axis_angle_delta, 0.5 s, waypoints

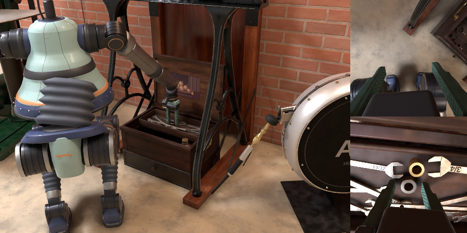R 373 -508 233, -4 2 -100, -70 -71 2, 44. L 345 -46 571, 0 0 -100, 0 -100 0, 80. Camera -1389 -218 1182, 88 -15 -46, -19 -98 -4

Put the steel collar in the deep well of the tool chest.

right position: 0.0 0.0 0.1; rotation: 0.05 0.45 -0.89 0.1; gripper: 0.0
left position: 0.0 0.0 0.0
